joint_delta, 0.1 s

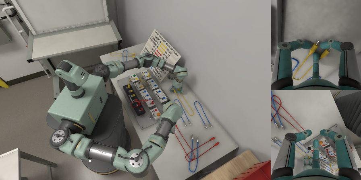R joints 101 6 -92 81 -115 110 66, 506 38 178, 0 0 -100, -89 45 0, 29, tips 0 -22 147, 19 11 147, -19 11 147. L joints 73 53 -80 61 -128 98 74, 557 479 -8, 0 0 -100, -10 100 0, 29, tips 0 22 133, 20 -11 132, -19 -11 133. Torso joints 330. Base. Camera 419 -317 1044, -15 55 -82, 96 27 0

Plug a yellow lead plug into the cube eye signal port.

R500500500499500500499501i500500500m500500500 L492497503494502490501500t500500500i500500499m500500500 B500500500
